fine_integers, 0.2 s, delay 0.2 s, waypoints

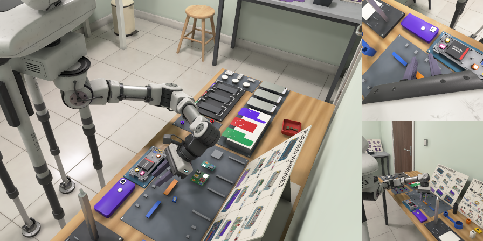R 625 -137 54, -55 -45 -70, -63 78 0, 29. Base. Camera 918 -726 870, -26 71 -65, 93 37 3
62478,-13677,5393,7963,-22403,3342,2895,0,0,0

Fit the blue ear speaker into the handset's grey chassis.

69262,-15793,3393,2391,-23473,971,2895,-52,-45,-1
